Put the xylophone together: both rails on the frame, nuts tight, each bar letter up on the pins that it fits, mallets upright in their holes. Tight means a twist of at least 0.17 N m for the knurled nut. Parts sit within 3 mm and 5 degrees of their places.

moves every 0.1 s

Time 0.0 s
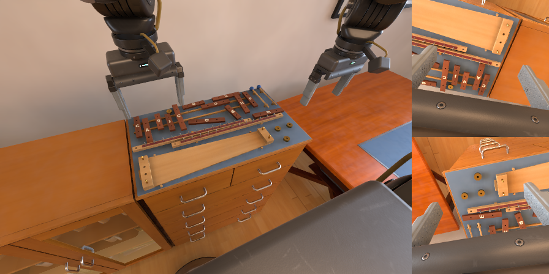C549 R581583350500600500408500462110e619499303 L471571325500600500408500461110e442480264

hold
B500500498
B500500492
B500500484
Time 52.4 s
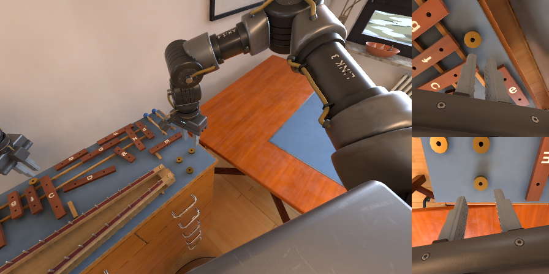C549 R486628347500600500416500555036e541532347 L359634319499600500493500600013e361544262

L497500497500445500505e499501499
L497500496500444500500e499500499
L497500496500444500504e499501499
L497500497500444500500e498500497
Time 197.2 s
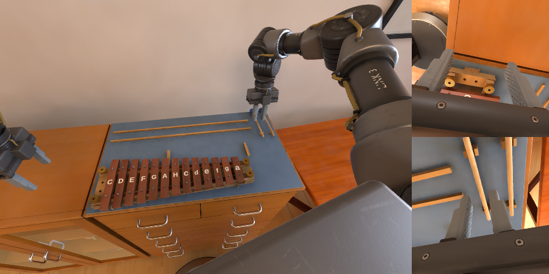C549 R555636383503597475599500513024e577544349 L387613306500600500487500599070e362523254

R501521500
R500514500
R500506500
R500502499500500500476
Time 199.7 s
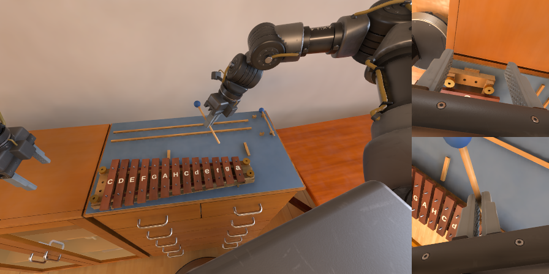C549 R498615353452588496562537569005e591537343 L387613306500600500487500599070e362523254

R437498466511481521500e483521510
R436498465511482521500e477520510
R435497465511482521500
R436498464510482521500
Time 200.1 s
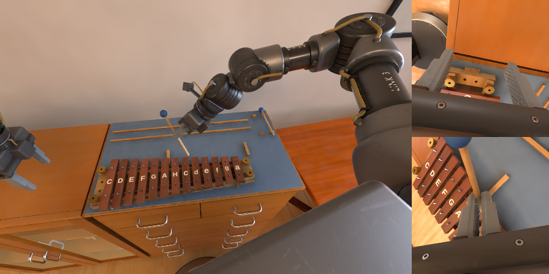C549 R472613339431572493530538588005e581545348 L387612306500600500487500599070e362523254

R437496464510482521500
R437497464511482521500e462534507 Le500500501
R438496464511482521500e459534505
R438497464511482521500e456535502
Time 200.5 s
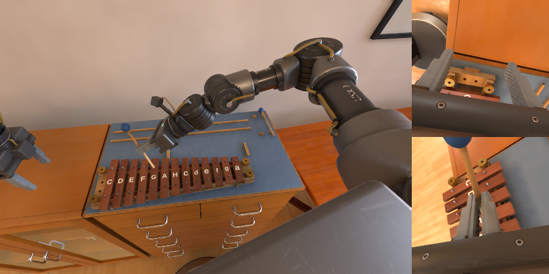C549 R446612324417552482496528596005e565558351 L387612306500600500487500599070e362523254

R438498463511482521500e453538498
R440497464511482521500e450536494
R444497466510483520500e451531491
R456498473509485517500
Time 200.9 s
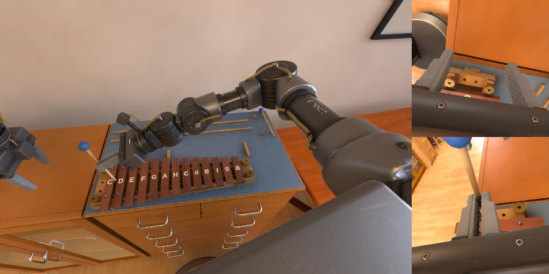C549 R423611310412532466467509594005e546571349 L387613306500600500487500599070e362523254

R468500480508488514500
R479506487505493509500
R486513491
R492516496
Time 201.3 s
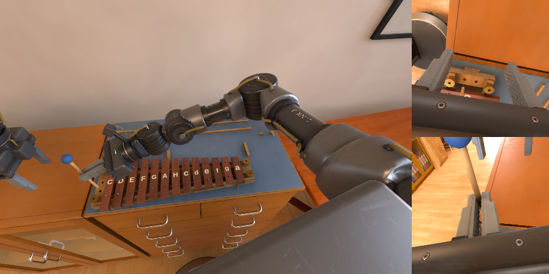C549 R415614305412525460458500591005e536578346 L387613306500600500487500599070e362523254

R497516499
R500510500
hold
R500500500
hold
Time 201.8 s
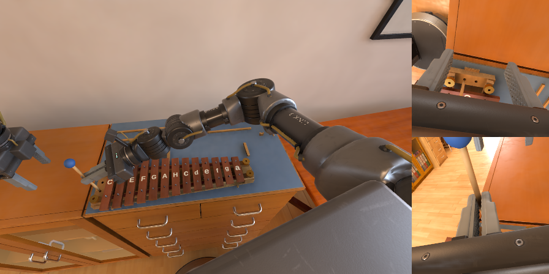C549 R414618305412525460458500591005e535581345 L387613306500600500487500599070e362523254

hold
R500501500
R500503500
R500505500499500501500
R500506500
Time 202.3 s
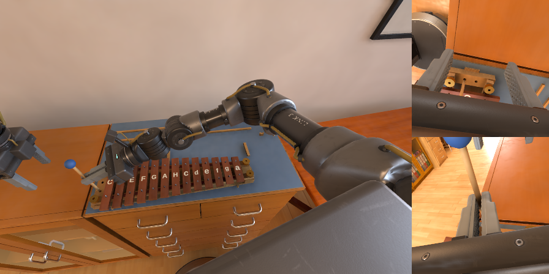C549 R414619305412525460458500591005e535582344 L387613306500600500487500599070e362523254

R500506500
R500506500
R500506499
R500500500
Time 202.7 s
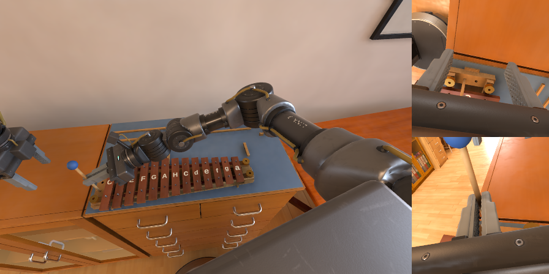C549 R414621305412524460459500591005e534584344 L387613306500600500487500599070e362523254

hold
hold
R500499499
hold
